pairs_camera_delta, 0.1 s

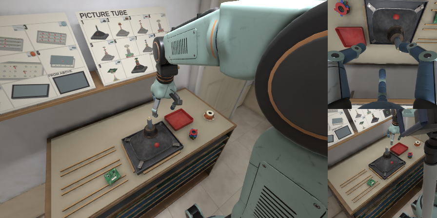R -10 -9 576, -9 64 77, -99 -2 -10, 78, tips 0 -47 147, 41 23 147, -41 23 147. Base. Camera 662, 0 -74 -67

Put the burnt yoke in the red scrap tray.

position x=-43 y=+11 z=-5 rotation rx=+2.0 ry=-0.6 rz=+2.2 grip=+1 thumb thumb_x=+0 thumb_y=+0 thumb_z=+0 index index_x=+0 index_y=+0 index_z=+0 middle middle_x=+0 middle_y=+0 middle_z=+0 | base forward=+0 left=+0 turn_left=+0.0
